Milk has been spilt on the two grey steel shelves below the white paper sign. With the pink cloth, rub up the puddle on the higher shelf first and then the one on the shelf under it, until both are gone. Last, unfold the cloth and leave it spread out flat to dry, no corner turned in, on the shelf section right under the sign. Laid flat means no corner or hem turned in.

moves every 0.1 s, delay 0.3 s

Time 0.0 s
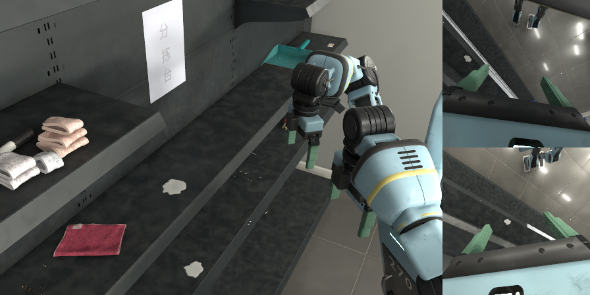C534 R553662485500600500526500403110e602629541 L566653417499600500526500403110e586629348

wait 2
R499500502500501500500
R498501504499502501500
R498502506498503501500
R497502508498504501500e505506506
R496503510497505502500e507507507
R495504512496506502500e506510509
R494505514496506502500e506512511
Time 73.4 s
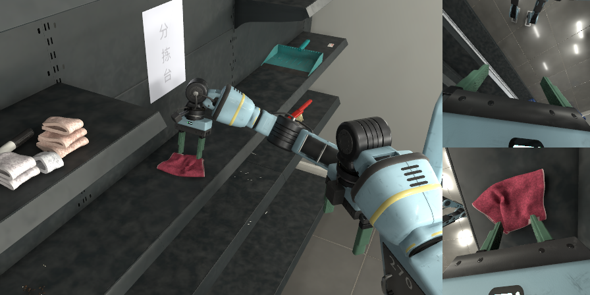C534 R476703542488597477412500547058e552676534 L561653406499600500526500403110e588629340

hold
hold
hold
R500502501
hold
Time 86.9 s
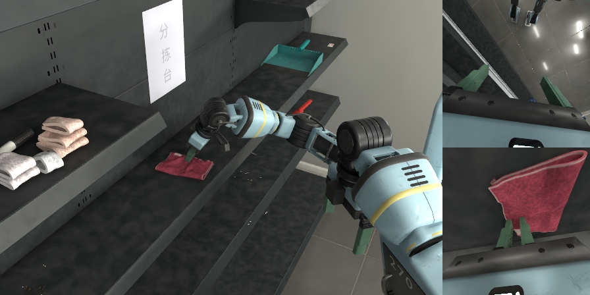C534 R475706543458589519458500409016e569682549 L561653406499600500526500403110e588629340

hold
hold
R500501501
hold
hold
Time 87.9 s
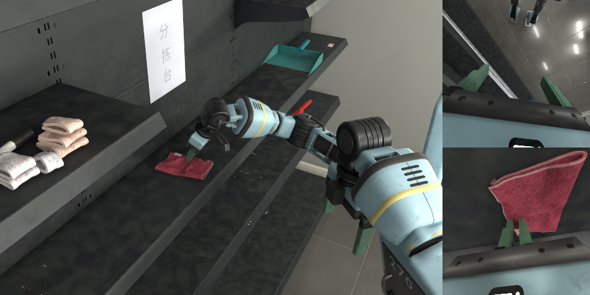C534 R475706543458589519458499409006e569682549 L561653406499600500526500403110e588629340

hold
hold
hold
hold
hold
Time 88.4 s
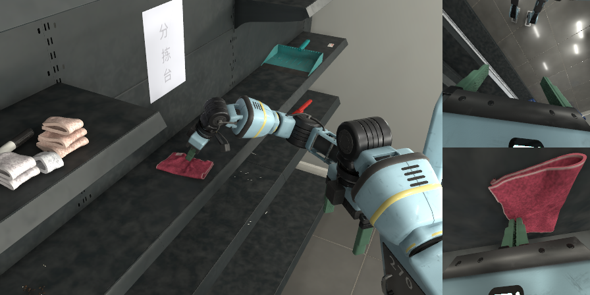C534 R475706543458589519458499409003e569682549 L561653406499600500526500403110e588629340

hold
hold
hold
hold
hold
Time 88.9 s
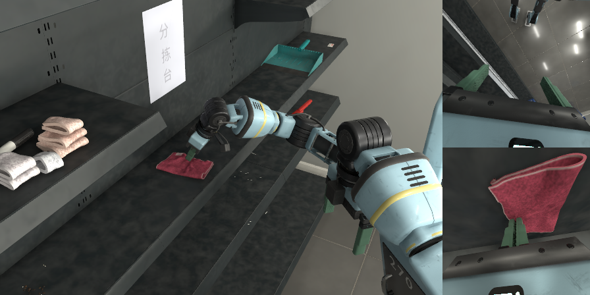C534 R475706543458589519458499409003e569682549 L561653406499600500526500403110e588629340

hold
hold
hold
hold
hold
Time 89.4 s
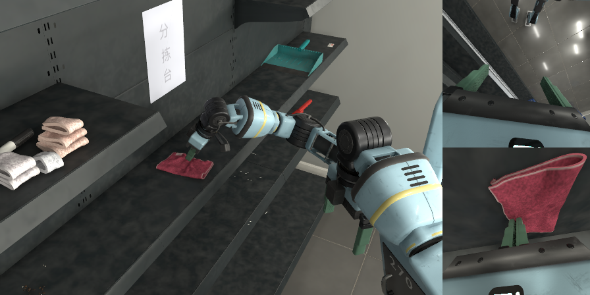C534 R475706543458589519458499409003e569682549 L561653406499600500526500403110e588629340

hold
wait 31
R499495500
R498490499501500499500
R497484497
R497482495
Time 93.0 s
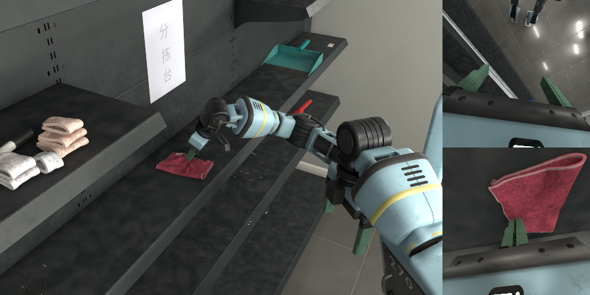C534 R475706543458589519458499409003e569682549 L561653406499600500526500403110e588629340

R498488497
R500496499
R500500500
hold
hold
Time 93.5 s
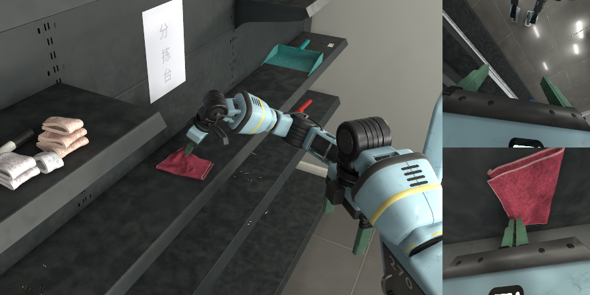C534 R473699542459589519458500409003e565680547 L561653406499600500526500403110e588629340

R498489494
R495478486
R491475475
R486478466
R482484459
R480492455
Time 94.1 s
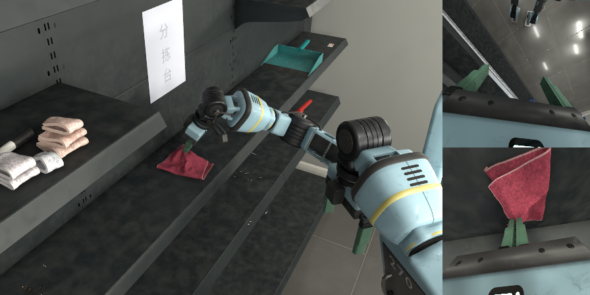C534 R472694539459589519458500409003e562679544 L561653406499600500526500403110e588629340

R480502455
R481510456
R483520461
R486526467
R490529475
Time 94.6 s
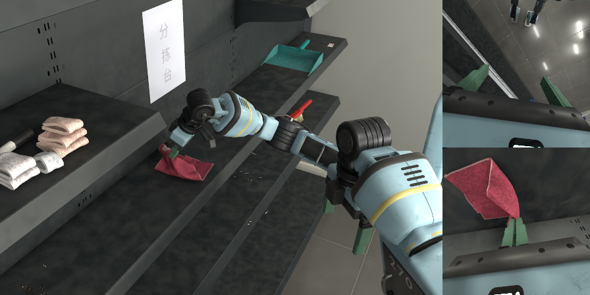C534 R463688517459589519458500409003e549675530 L561653406499600500526500403110e588629340

R493528483
R495524490
R496518493
R498510496
hold
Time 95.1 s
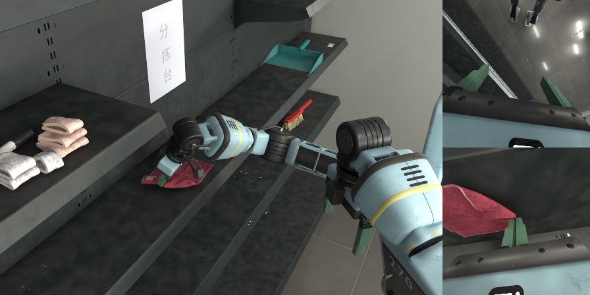C534 R456701501459589520458501409003e543679522 L561653406499600500526500403110e588629340

hold
hold
hold
hold
R500501500500500500519
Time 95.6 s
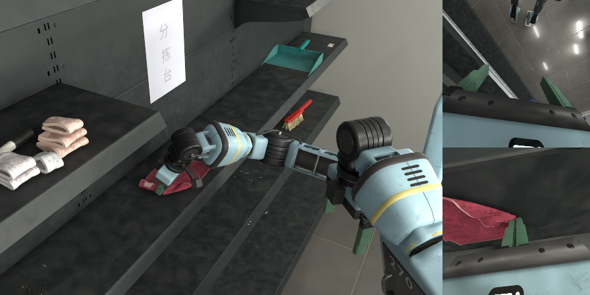C534 R455706499459589520458501409003e543681522 L561653406499600500526500403110e588629340

hold
R500500500
hold
hold
R499499500
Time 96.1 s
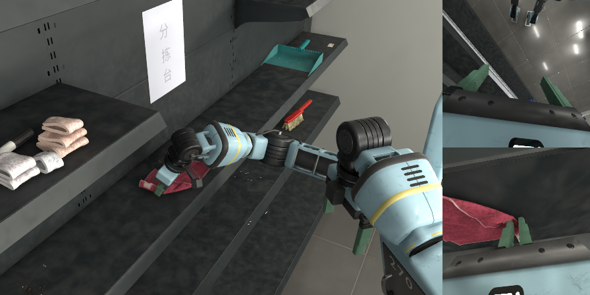C534 R455706499459589519458501409019e543681522 L561653406499600500526500403110e588629340

R499496499
R499488499
R500479500500499500500
R502474506500496501500
R503475511500493502500
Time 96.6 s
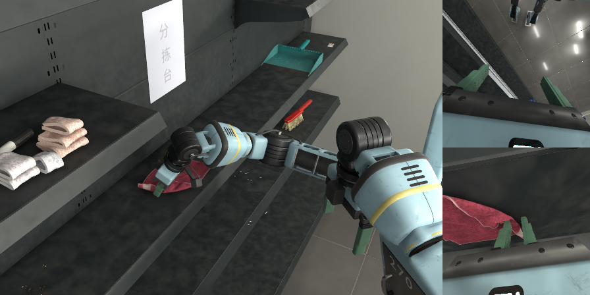C534 R454705499459589520458501409022e542681521 L561653406499600500526500403110e588629340

R502485509
hold
hold
hold
R502501506500496501492
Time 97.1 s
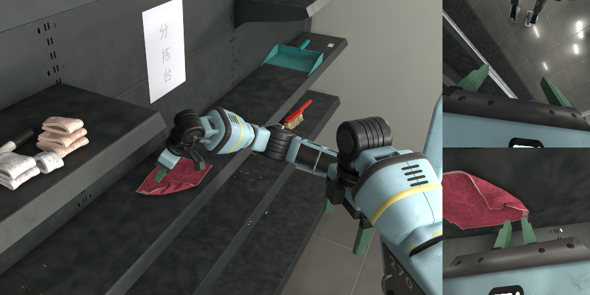C534 R455694502456588516464500407022e544676522 L561653406499600500526500403110e588629340

R504502512500492502500
R506503518500488502500
R507504521500485502500
R508505523501484502500
R508505523501484502500
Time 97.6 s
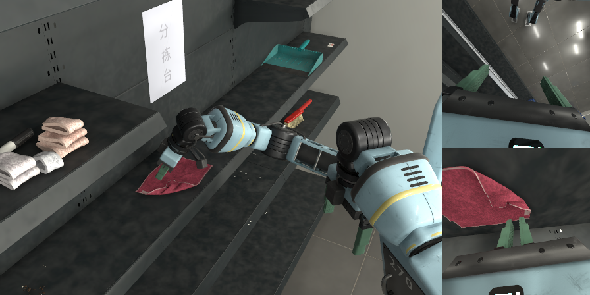C534 R456695505454588514470500405014e546677526 L561653406499600500526500403110e588629340

R508505523500484503500
R508507522500485503500
R507513517500488502500
R505520512500491501500
R502521506
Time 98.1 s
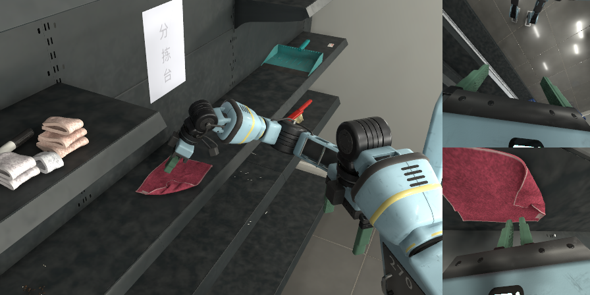C534 R460697517448586500499500400014e556681539 L561653406499600500526500403110e588629340

R500517502
R500509500
hold
R500502500
hold
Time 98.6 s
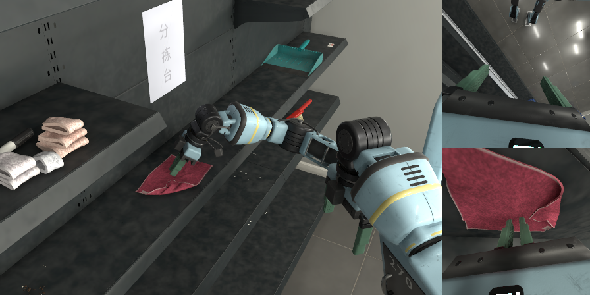C534 R462706522447584493513500401014e562684544 L561653406499600500526500403110e588629340

hold
hold
R500501500
hold
R499500500
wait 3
R501500495500500499540
R502500489500500499540
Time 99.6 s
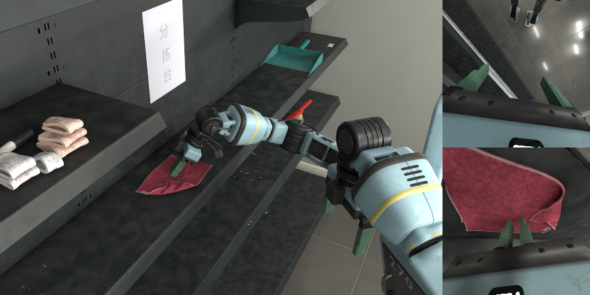C534 R462706522447585493513500401014e562684545 L561653406499600500526500403110e588629340

R502501486500500500540
R502501486500500500540
R502500486500500500540
R502500486500500500540
R502501486500500500537
